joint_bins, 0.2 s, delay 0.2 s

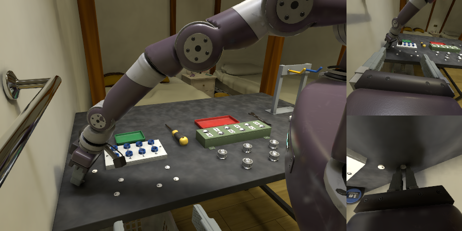R joints -24 84 18 31 -1 19 0, 637 63 17, 42 18 -89, -41 91 -1, 14. L joints 78 36 82 88 -112 -75 151, 264 182 179, 79 -61 -7, -62 -78 -8, 94. Torso joints 807. Camera 151 339 411, 49 -79 -38, -85 -53 0

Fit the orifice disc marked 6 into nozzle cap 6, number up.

131 101 143 147 132 123 126 0 129 128 128 128 127 128 128 255 128
